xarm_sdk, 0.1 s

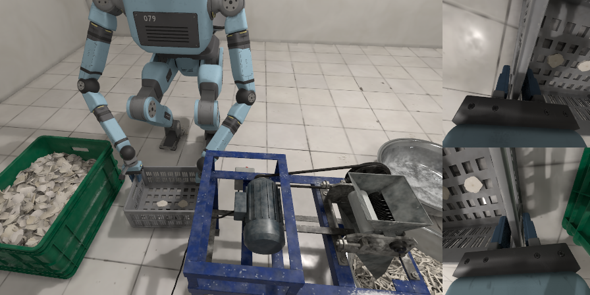R 457 -192 150, 17 9 -98, 12 -99 -7, 26. L 482 203 145, 14 1 -99, 12 -99 0, 25. Camera 1260 394 1195, -72 -10 -68, -13 99 -1
right.set_servo_cartesian([457.0, -191.7, 150.4, -175.8, -10.0, 6.1])
right.set_gripper_position(231)
left.set_servo_cartesian([482.0, 203.4, 144.6, 179.8, -8.0, 6.6])
left.set_gripper_position(225)

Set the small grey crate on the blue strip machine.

right.set_servo_cartesian([457.5, -191.2, 150.3, -175.8, -9.9, 6.1])
right.set_gripper_position(11)
left.set_servo_cartesian([482.0, 203.4, 144.4, 179.9, -8.1, 6.7])
left.set_gripper_position(44)
